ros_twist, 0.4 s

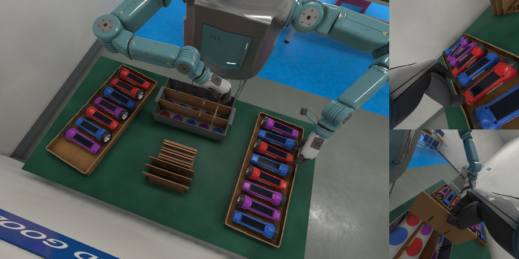R 346 56 972, 1 17 -99, -2 99 17, 0, tips 15 39 124, 21 52 125, 4 53 125. L 434 420 884, 0 -1 -100, -100 3 0, 27, tips 15 -18 124, 15 -76 125, 6 -44 74. Base. Camera 776 65 1642, -37 -8 -93, -33 94 5

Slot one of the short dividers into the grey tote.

right_twist: {linear: {x: 0.000, y: 0.001, z: -0.030}, angular: {x: 0.05, y: 0.00, z: -0.01}}
right_gripper: {position: 0.000}
right_thumb: {thumb_x: 0.000, thumb_y: 0.000, thumb_z: 0.000}
right_index: {index_x: 0.000, index_y: 0.000, index_z: 0.000}
right_middle: {middle_x: 0.000, middle_y: 0.000, middle_z: 0.000}
left_twist: {linear: {x: 0.000, y: 0.000, z: 0.000}, angular: {x: 0.00, y: 0.00, z: 0.00}}
left_gripper: {position: 0.027}
left_thumb: {thumb_x: 0.000, thumb_y: 0.000, thumb_z: 0.000}
left_index: {index_x: 0.000, index_y: 0.000, index_z: 0.000}
left_middle: {middle_x: 0.000, middle_y: 0.000, middle_z: 0.000}
cmd_vel: {linear: {x: 0.000, y: 0.000}, angular: {z: 0.000}}
